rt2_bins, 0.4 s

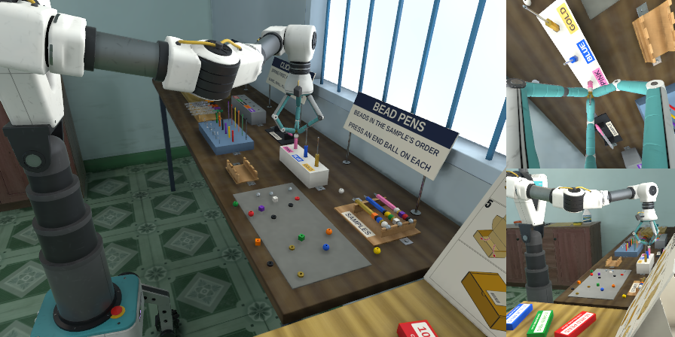R 684 87 79, 0 0 -100, -62 78 0, 10, tips 0 -12 168, 9 5 167, -10 6 167. Base. Camera 332 -883 506, 19 87 -46, 98 -22 0

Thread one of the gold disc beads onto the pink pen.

0 128 129 127 128 128 128 244 128 128 128 128 128 128 128 128 128 128 128 128
